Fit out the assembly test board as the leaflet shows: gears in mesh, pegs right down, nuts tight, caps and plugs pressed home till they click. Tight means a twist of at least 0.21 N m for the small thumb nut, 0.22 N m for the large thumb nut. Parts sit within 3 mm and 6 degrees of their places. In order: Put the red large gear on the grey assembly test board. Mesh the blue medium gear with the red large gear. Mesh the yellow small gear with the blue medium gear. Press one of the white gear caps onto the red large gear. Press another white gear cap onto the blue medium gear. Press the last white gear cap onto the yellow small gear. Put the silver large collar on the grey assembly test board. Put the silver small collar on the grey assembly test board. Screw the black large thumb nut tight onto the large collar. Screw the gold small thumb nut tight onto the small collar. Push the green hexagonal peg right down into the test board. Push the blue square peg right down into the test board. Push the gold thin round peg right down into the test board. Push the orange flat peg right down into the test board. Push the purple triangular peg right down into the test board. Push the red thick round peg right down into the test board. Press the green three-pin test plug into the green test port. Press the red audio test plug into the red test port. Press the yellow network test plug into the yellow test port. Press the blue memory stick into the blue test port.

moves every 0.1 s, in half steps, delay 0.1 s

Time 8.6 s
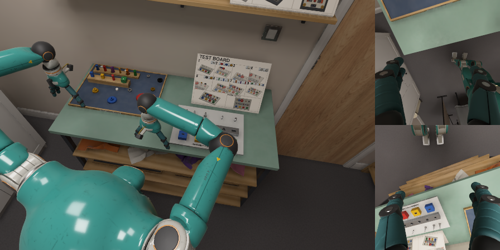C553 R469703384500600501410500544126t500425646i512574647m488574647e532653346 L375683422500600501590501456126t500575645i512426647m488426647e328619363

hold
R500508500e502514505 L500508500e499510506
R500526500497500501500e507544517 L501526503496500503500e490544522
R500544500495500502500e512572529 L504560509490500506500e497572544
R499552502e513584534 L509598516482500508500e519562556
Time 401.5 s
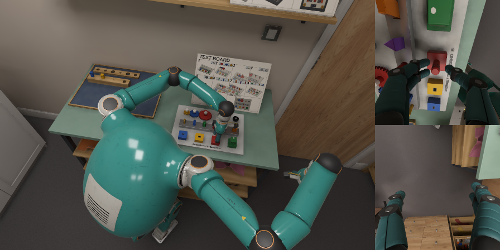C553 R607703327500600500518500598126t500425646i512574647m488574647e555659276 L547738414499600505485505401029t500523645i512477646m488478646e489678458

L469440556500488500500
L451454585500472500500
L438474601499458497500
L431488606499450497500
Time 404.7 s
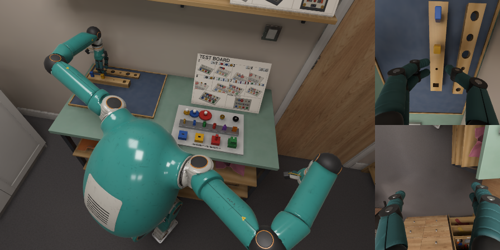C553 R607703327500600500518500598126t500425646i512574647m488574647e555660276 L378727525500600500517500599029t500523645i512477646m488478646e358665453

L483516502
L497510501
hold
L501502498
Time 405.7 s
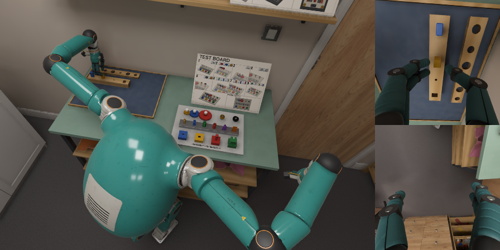C553 R607703327500600500518500598126t500425646i512574647m488574647e555659276 L373732525499600501515499599029t500523645i512477646m488478646e357665452

L502524501
L502530501500502500500
L500526500
L498518499
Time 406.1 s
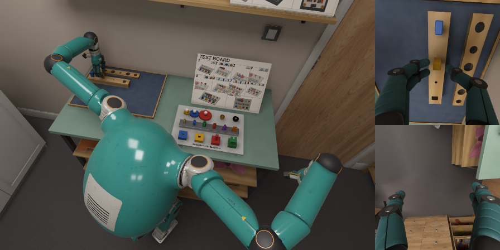C553 R607703327500600500518500598126t500425646i512574647m488574647e555659276 L373736525500600500517500599029t500523645i512477646m488478646e358665453

L500512500
L502508501
hold
hold
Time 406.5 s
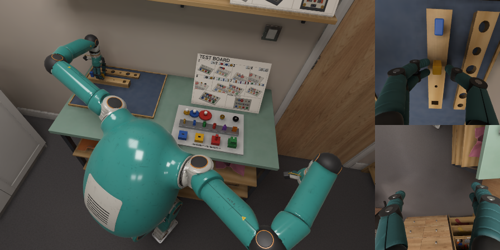C553 R607703327500600500518500598126t500425646i512574647m488574647e555659276 L373739525500600500517500599029t500523645i512477646m488478646e358665454

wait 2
Lt500496500i500504500m500504500
hold
Lt500496500i500504500m500504500
Lt500496500i500504500m500504500
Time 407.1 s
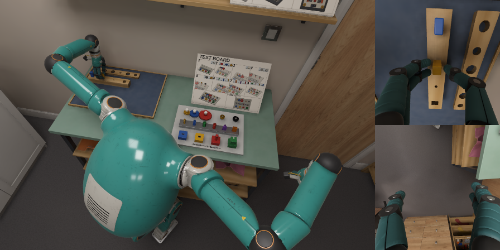C553 R607703327500600500518500598126t500425646i512574647m488574647e555659276 L373739525500600500517500599022t500520645i512480646m488481646e358665454

Lt500496500i500504500m500504500
Lt500496500i500504500m500504500
Lt500496500i500504500m500504500
Lt500501500i500502500m500502500
Lt500495498i500504499m500504499
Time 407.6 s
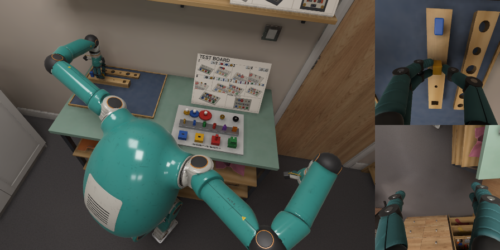C553 R607703327500600500518500598126t500425646i512574647m488574647e555659276 L373739525500600500517500599014t500516645i512484647m488485647e358665454

Lt500488495i500509497m500509497
Lt500483492i500512495m500512495
Lt500484493i500512495
Lt500484493i500513495m500513495
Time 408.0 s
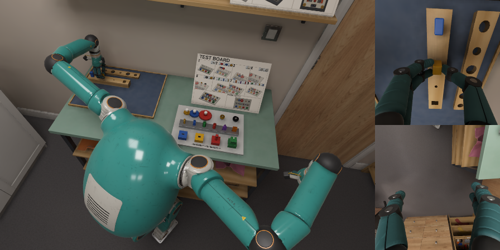C553 R607703327500600500518500598126t500425646i512574647m488574647e555659276 L373739525500600500517500599011t500514644i512486646m488486646e358665454

hold
hold
L500486500
L503470499e496504495
L514456499500502500500e496504495
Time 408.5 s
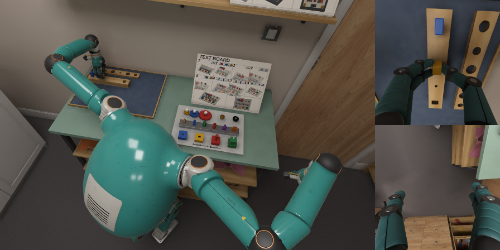C553 R607703327500600500518500598126t500425646i512574647m488574647e555660276 L373738525500600500517500599011t500514645i512486646m488486646e358665454

L532450495500508500500
L568456489500520500500
L599466486500534500500
L617478482498548499500
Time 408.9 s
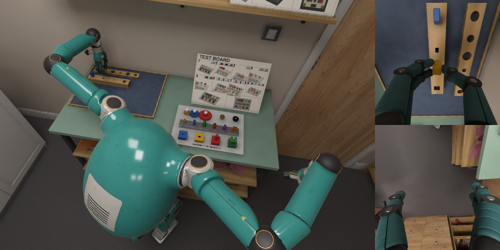C553 R607703327500600500518500598126t500425646i512574647m488574647e555660276 L381728524500600501524499597011t500514645i512486646m488486646e358665453

L622488477498556499500
L619496474500560500500
L620500472500562500500
L619500469498560499500
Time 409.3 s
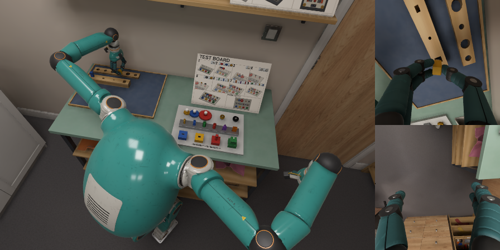C553 R607703327500600500518500598126t500425646i512574647m488574647e555660276 L408725520499600501561500579011t500514645i512486646m488486646e363665460

L618500467498560499500
L616500463501560498500
L616500458501560498500
L616500454498560499500e565502549
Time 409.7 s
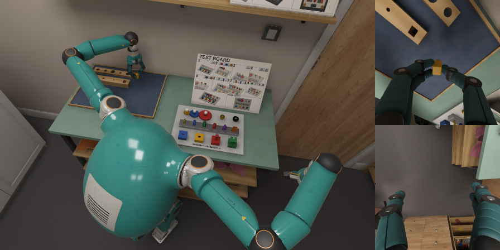C553 R607703327500600500518500598126t500425646i512574647m488574647e555660276 L434725512500600501590500543011t500514645i512486646m488486646e372668471

L614500450498560499500
L609498446500560500500
L605502441500560500500
L606500435500560500500
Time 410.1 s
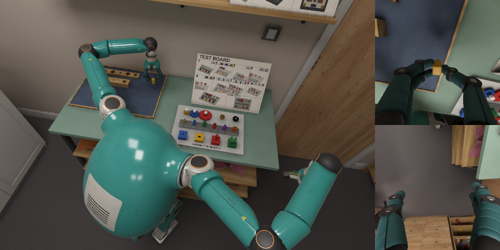C553 R607703327500600500518500598126t500425646i512574647m488574647e555659276 L459725502499600501600501498011t500514645i512486646m488486646e388668482

L603500428498560499500e591498529
L596500425498560499500
L593500421501560498500
L589500416501560498500
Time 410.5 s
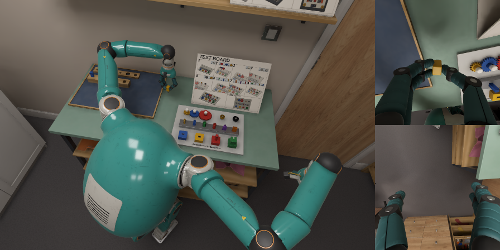C553 R607703327500600500518500598126t500425646i512574647m488574647e555659276 L485725484499600501585501448011t500514645i512486646m488486646e414669490

L584500409498560499500e598500503
L578500403498560499500e603498495
L571500402500560500500e602498488
L567500398500560500500
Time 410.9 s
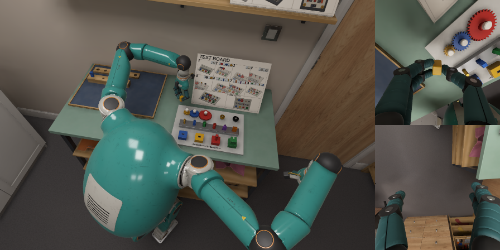C553 R607703327500600500518500598126t500425646i512574647m488574647e555660276 L501725467500600501558501418011t500514645i512486646m488486646e431669490

L562500395498560499500
L555504391498560499500
L551508389500558500500
L543514391500548500500t500485494e592500452
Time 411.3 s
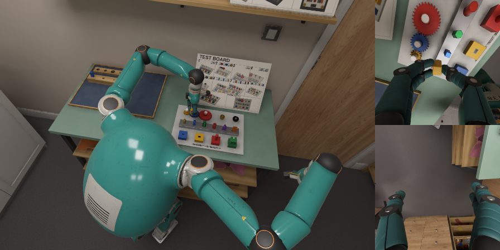C553 R607703327500600500518500598126t500425646i512574647m488574647e555659276 L516725443500600501514501401011t500514645i512486646m488486646e454670484

L535522398500536500500
L524532422498522499500
L516536450498510499500
L508530477
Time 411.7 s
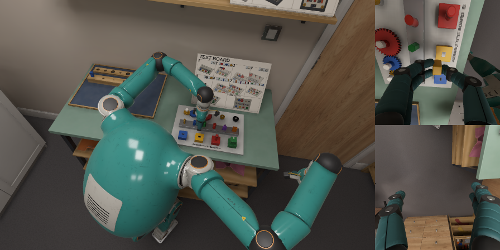C553 R608703327500600500518500598126t500425646i512574647m488574647e555660276 L524730422499600502485502401011t500514645i512486646m488486646e472672474

L501520494
L498512499
hold
hold
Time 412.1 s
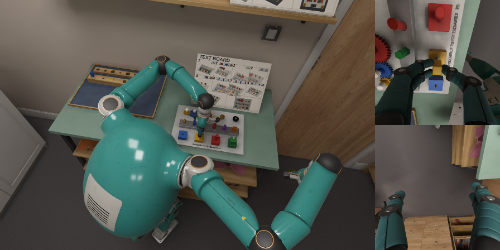C553 R607703327500600500518500598126t500425646i512574647m488574647e555660276 L525735418500600502484502401011t500514645i512486646m488486646e475674472

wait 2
L502504501
L502508501502502501500
L500510500
L500510500502500501500
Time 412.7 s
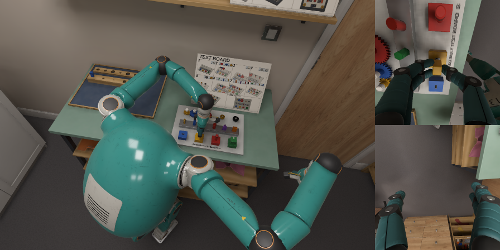C553 R607703327500600500518500598126t500425646i512574647m488574647e555660276 L525736419500600502484502401011t500514645i512486646m488486646e475675472

L500512500
L500512500
L500508500
hold
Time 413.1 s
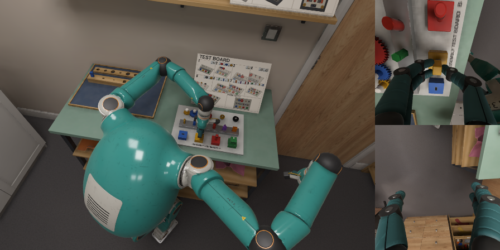C553 R607703327500600500518500598126t500425646i512574647m488574647e555660276 L525738419499600503484503401011t500514645i512486646m488486646e475676472

hold
L500514500
L500522500
L500526500
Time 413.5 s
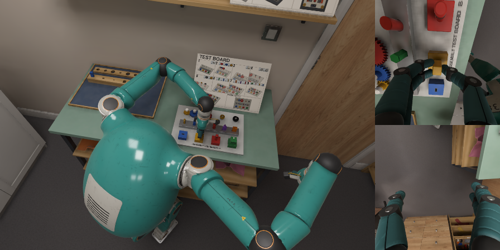C553 R607703327500600500518500598126t500425646i512574647m488574647e555660276 L525739419499600503484503401011t500514645i512486646m488486646e475676472

L497528501
L499524502
L500518500
L500512500
L500504500
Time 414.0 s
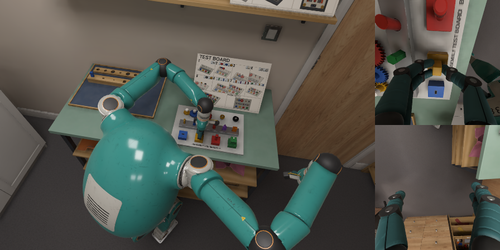C553 R607703327500600500518500598126t500425646i512574647m488574647e555660276 L525741419500600503484503401011t500514645i512486646m488486646e475678472

L500504500
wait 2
Lt500492497i500506498m500506498
Lt500501500i500501500m500501500
Lt500502500i500499500m500499500
Lt500503500i500497500m500497500
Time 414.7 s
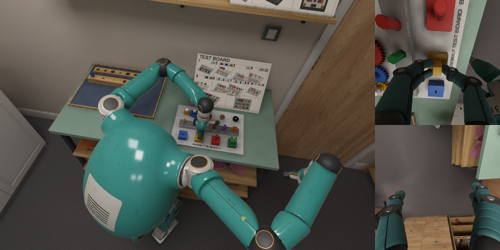C553 R607703327500600500518500598126t500425646i512574647m488574647e555660276 L525740419499600503484503401013t500515645i512485646m488485647e476678472

L500504500t500503500i500496500m500496500
Lt500506500i500494500m500494500
hold
hold
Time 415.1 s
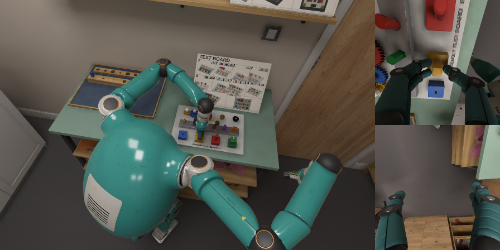C553 R607703327500600500518500598126t500425646i512574647m488574647e555660276 L525741419499600503484503401023t500520645i512480646m488480647e476678472

hold
Lt500501500m500499500
L500488500
L500468500
L497446514500498500500
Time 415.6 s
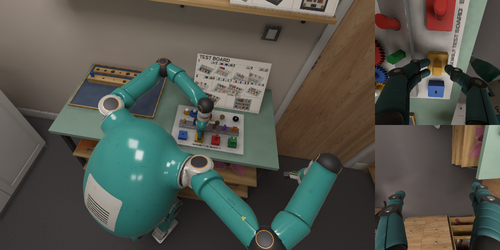C553 R607703327500600500518500598126t500425646i512574647m488574647e555660276 L525740419499600503484503401028t500523645i512478646m488478647e475677472

L489432542500494500500
L478436574500480500500
L466456600500464500500e418472546
L456476615501452498500
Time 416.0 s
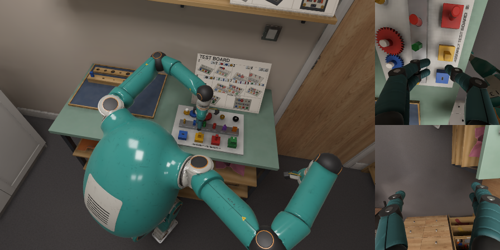C553 R608703327500600500518500598126t500425646i512574647m488574647e555660276 L522727427499600503491503400028t500523645i512478646m488478647e468671477

L449488618501446498500
L444494615500442500500
L438498614500440500500
L430502608500442500500
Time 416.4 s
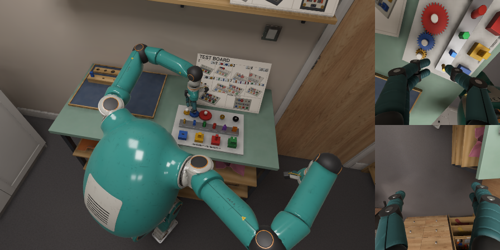C553 R607703327500600500518500598126t500425646i512574647m488574647e555660276 L511723453500600502531502405028t500523645i512478646m488478647e445669487

L423500604502442501500e393494512
L417500598502442501500e393492503
L412500595501440498500e391494495
L406502588500440500500
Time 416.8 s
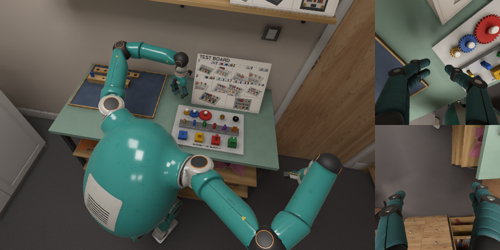C553 R607703327500600500518500598126t500425646i512574647m488574647e555660276 L494723476500600502570502428028t500523645i512478646m488478647e421668490

L400500582500442500500
L395500575500442500500
L391498570502442501500
L388500564502442501500
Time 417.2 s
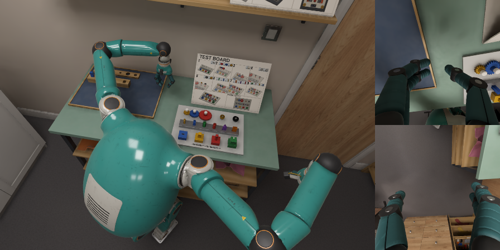C553 R607703327500600500518500598126t500425646i512574647m488574647e555659276 L471723495500600501594500467028t500523645i512478646m488478647e397669486

L384500558500440500500
L383500552500440500500
L379500550500442500500
L380500544500444500500
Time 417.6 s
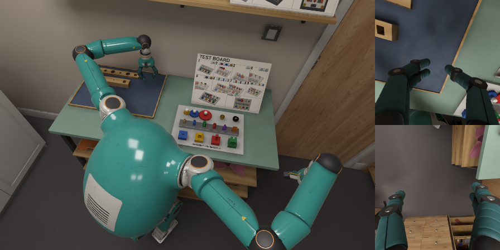C553 R607703327500600500518500598126t500425646i512574647m488574647e555659276 L445723508500600501599500512028t500523645i512478646m488478647e378668475

L378500540500442500500
L378500536502440501500
L375500532502440501500e458498452
L374500531500442500500
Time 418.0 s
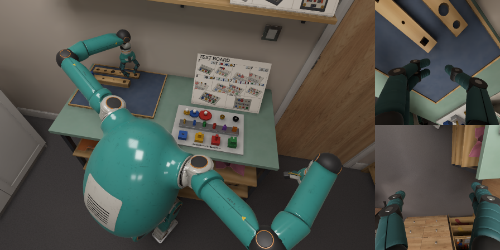C553 R607703327500600500518500598126t500425646i512574647m488574647e555659276 L418723516500600501584499555028t500523645i512478646m488478647e365666463

L373498529500442500500
L374500527499442502500
L373502524499442502500
L374508522500446500500e487502482
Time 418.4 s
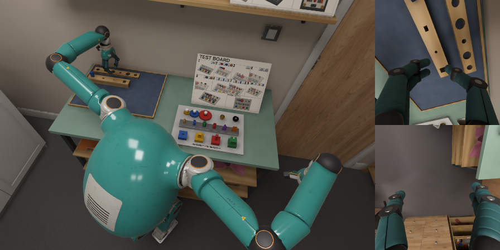C553 R607703327500600500518500598126t500425646i512574647m488574647e555660276 L390723523500600500551500586028t500523645i512478646m488478647e359665455

L378512523502456501500e491506491
L394518520502468501500e497504501
L420524513501484503500
L450524509501494503500
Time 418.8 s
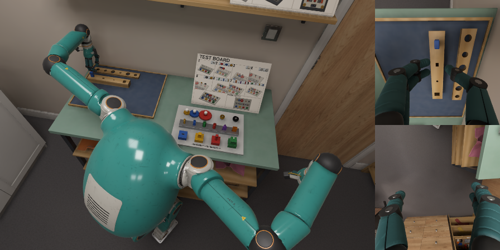C553 R607703327500600500518500598126t500425646i512574647m488574647e555659276 L361727527501600500518500598028t500523645i512478646m488478647e357666453

L475520504
L492514502500500500500
L499508502
hold
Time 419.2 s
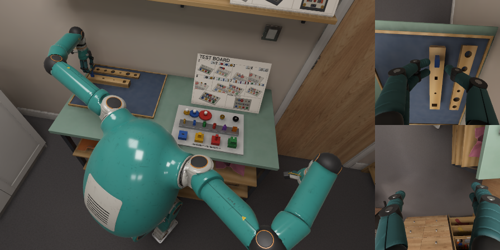C553 R607703327500600500518500598126t500425646i512574647m488574647e555659276 L356730528500600500516500599028t500523645i512478646m488478647e358666454

hold
hold
hold
L499512497t500499500i500501500m500502500
L499524497t500494499i500505499m500506499
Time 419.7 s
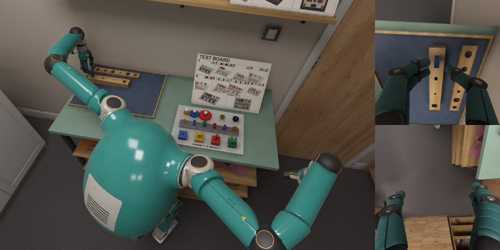C553 R607703327500600500518500598126t500425646i512574647m488574647e555659276 L356731528500600500517500599028t500523645i512478646m488478647e358666454

L501530498t500498500i500502500m500502500
L501528498t500492498i500506498m500506498
L500520500t500501501i500500501m500499501
L500512500i500499501m500498501
